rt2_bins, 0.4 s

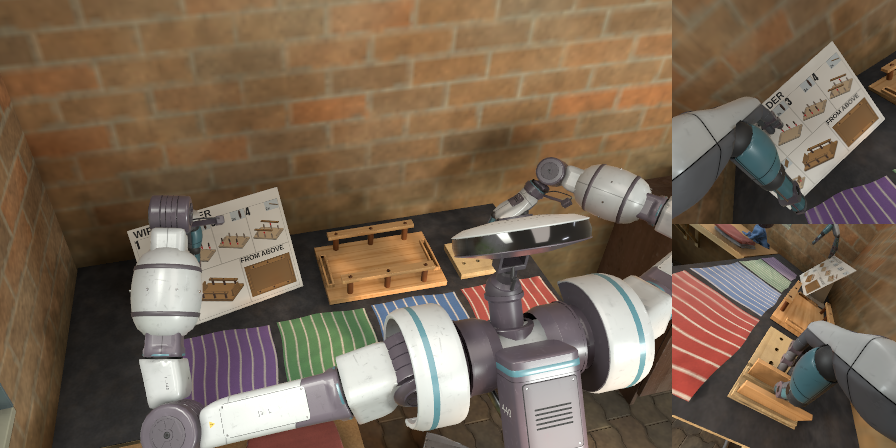R 650 -281 63, 0 4 -100, 0 100 4, 17, tips 22 40 153, 30 77 154, 6 77 155. L 593 613 247, 0 0 -100, -100 0 0, 119, tips 21 14 152, 30 -130 154, 6 -130 154. Base. Camera -582 509 1261, 76 -17 -63, -22 -97 -1

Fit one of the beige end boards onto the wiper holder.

0 128 128 128 128 128 128 237 128 131 128 128 124 128 128 123 128 128 128 128 128 128 128 0 128 128 128 128 128 128 128 128 128 128 128 128
